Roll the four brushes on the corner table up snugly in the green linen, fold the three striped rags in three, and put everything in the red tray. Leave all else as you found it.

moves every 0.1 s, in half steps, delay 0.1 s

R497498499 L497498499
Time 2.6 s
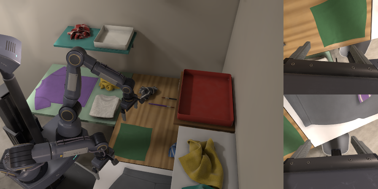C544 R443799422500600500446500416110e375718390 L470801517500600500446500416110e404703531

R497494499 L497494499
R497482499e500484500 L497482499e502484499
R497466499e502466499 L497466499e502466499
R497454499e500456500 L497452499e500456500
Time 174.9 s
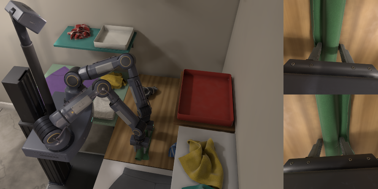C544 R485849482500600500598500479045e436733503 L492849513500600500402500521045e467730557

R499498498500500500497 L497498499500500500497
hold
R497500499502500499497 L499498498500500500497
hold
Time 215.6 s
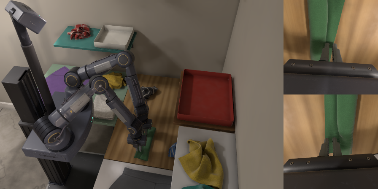C544 R484846482509600498597491479010e433727503 L492846513508600498403508521008e465724555

R502508499500500496500 L501506497500500496503
R500510500 L499510498499500498503
R499510498501500497500 L499512498499500498503
R499508498499500498500 L500510500500500496495
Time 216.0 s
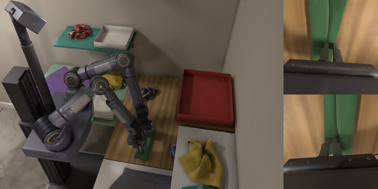C544 R484848482511599498597489479010e433728503 L493848512510599498403511520011e465725553

R499504498499500498500
hold
L500502500500500500497
hold
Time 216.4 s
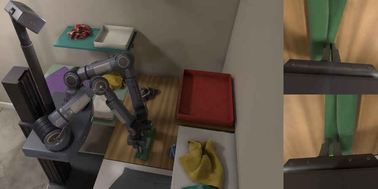C544 R484848482511599498597488479010e433728503 L493849512512599498403512521000e465725552

L497500499500500500506
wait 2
R497504499499500498503 L496500500500500500508
R495504499499500498504 L494500501500500500509
R493504500 L491502501
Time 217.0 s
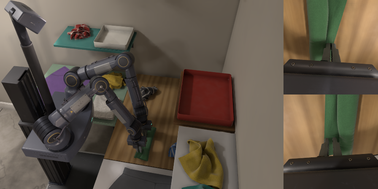C544 R484848482512599497597488479010e433728503 L493849512512599497403512521005e465725552

R491504501500500500507 L489502502500500500503
R489504502501500502500 L488500503
R489504502 L490502503503500501503
R488504500501500502500 L489502502
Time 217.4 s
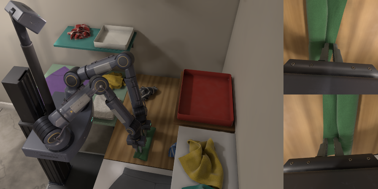C544 R483848482512599497597488479016e433728503 L491849513512599497403513520010e465724552

R490504499501500502505 L489502502500500500503
R491504501 L489502502
R489504502501500502500 L489502502501500502503
R489504502500500504500 L489502502502500503500
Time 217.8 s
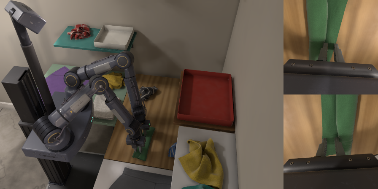C544 R482848482511599498597489479021e433727503 L490848513512599497403513521016e464723551

R491504501500500504504 L488502500502500503503
R491504501 L488502500
R488504500501500502503 L489502502499500503504
R488504500 L489502502500500504500
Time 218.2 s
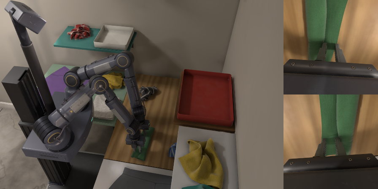C544 R481848483509600498597491479024e432727504 L488848513511599498403511521021e464723551

R489504502 L489502502502500503503
R489504502 L489502502
R489504502501500502505 L489502502501500502503
R491504501 L489502502
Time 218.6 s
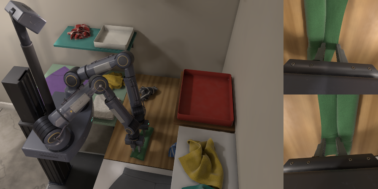C544 R480848483508600498597492479027e432727504 L487848514509600498403509521027e464723552

R491504501 L489502502501500502503
R489504502 L489502502
R489504502501500502505 L489502502501500502503
R491504501 L490502503
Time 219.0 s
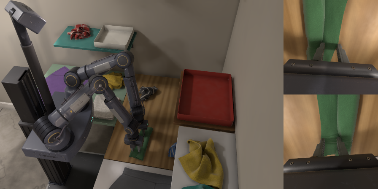C544 R479848483508600498598492479031e432726504 L485849514508600498402508521032e464723552

R491504501 L490502503
hold
hold
hold
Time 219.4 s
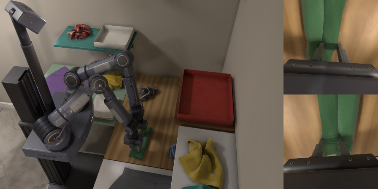C544 R478848483507600499598493479036e432726504 L484849514507600498402507521035e464723552

L498492501500500500495
L502486499501500497490
L505488497500500496500
L505494497500500496483
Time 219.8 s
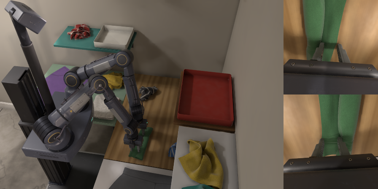C544 R478848483507600499598493479036e432726504 L485847514508600498403508521035e464722552

L506498499
L505498497499500498493
L505498497
L505498497
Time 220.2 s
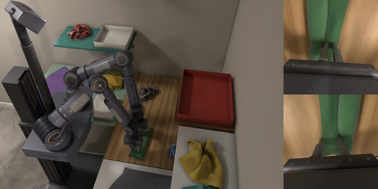C544 R478848483507600499598493479036e432726504 L486847514510599498403510521012e463721552

L503502498
L499504498
L497504499501500497500e503506501
L499504498e503506498
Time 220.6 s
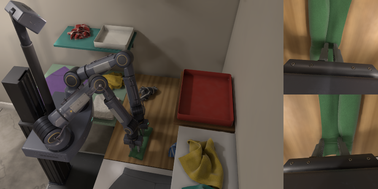C544 R478848483507600499598493479036e432726504 L487847514510599498403510521012e464722552

L499506498
L500506500499500498500
L497504499
L497504499499500498503
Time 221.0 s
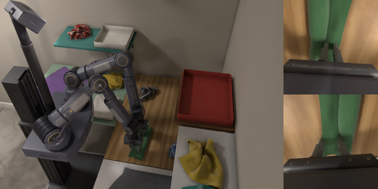C544 R477848483507600499598493479036e432726504 L487848514511599497403512521012e464722551

L497504499500500500500
L496504500501500502505
hold
L494504501501500502508
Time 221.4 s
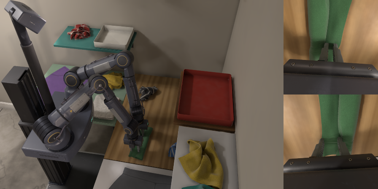C544 R477848483507600499598493479036e432726504 L487848514511599497403511521016e464722551

hold
L492504502501500502503
hold
L494504501501500502504
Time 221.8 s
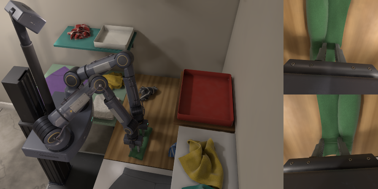C544 R477848483507600499598493479036e432726504 L486848514510599498403510521021e464723552

L492504502
L494504501501500502503
L494504501
L494504501501500502500
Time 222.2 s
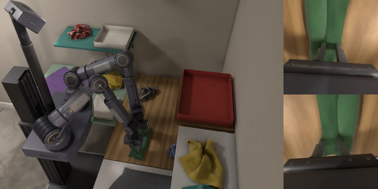C544 R477848483507600499598493479036e432726504 L486848514509600498403509521027e464723552

hold
hold
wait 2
L496504500501500502500
hold
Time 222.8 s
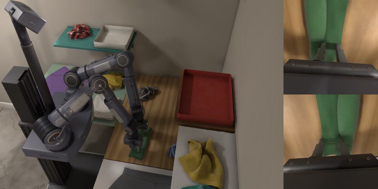C544 R477848483507600499598493479036e432726504 L485848514509600498403509521027e464723552

hold
R497504499500500500503 L496504500500500500503
R497504499500500500503
L498504501501498502504
R499504498
R499504498501500502505 L498504501500500500503
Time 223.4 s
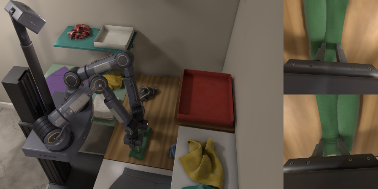C544 R478848483507600499598493479036e432726504 L485848514508600499402508521029e464723553

R499504498 L500502500
R501504497500500500505 L502502499501500502503
hold
R502504499 L502502499
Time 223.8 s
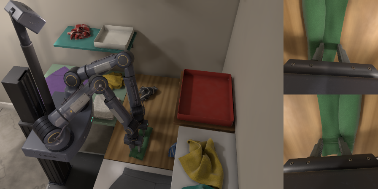C544 R478848483506600499598494479042e432727504 L486848514507600499402507521034e465724553

hold
R502504499500500500504 L500502500500500500504
R503504498 L500502500
L502502499
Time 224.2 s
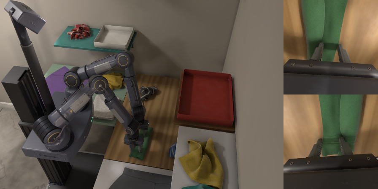C544 R478848483506600499598494479046e432727504 L486849514507600499402507521038e465724553

R501502497500500500500
R499502498
L498502501
hold
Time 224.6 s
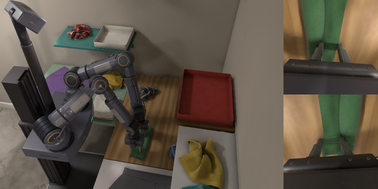C544 R479848483505600499598495479046e432727504 L486849514507600498402507520038e465724554

hold
R497498499 L498496501
R497492499499500498497 L498490501500500500497
R497486499 L497486499
R498484501501500497490 L496484500500500500492
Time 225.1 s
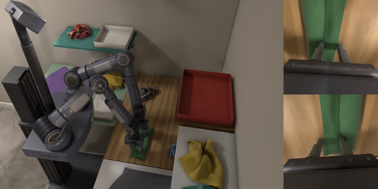C544 R478848483506600498598494479046e432727504 L486847514506600498402507520038e465724554

R494490501 L493490500
R489496502499500498489 L489496502502500499491
R487498501 L487500501
R487498501500500500491 L487498501499500498493
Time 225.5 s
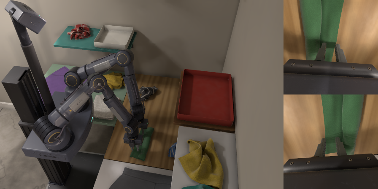C544 R477846483507600498598493479026e431725504 L485846514507600499402507521024e464722554

R487500501e502492492 L489498502
R487500501e502494492 L489498502500500500500
Re501498497
hold
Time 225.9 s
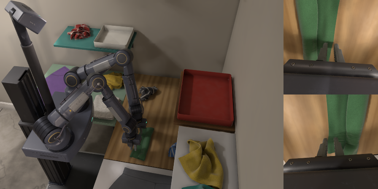C544 R475846484507600498598493479017e430723504 L483846515507600498402507521017e463721554

L497500499
R497500499
R497500499 L497500499
R497508499 L497508499
